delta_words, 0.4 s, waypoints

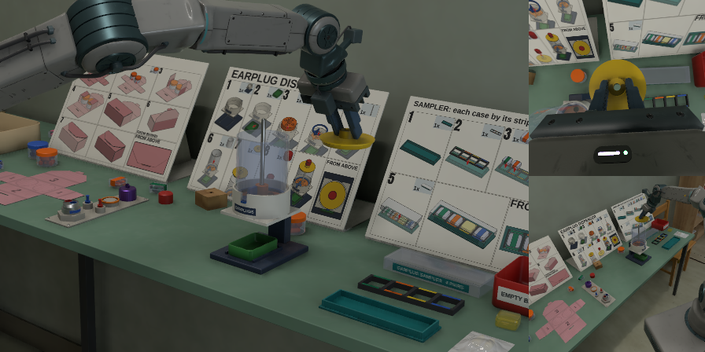R 156 371 1511, 33 83 44, 80 -1 -60, 27. Camera 623, 1 29 96, 100 -3 0

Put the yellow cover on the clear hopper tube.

R left 133 up 56 near 47 cw 9 close 10
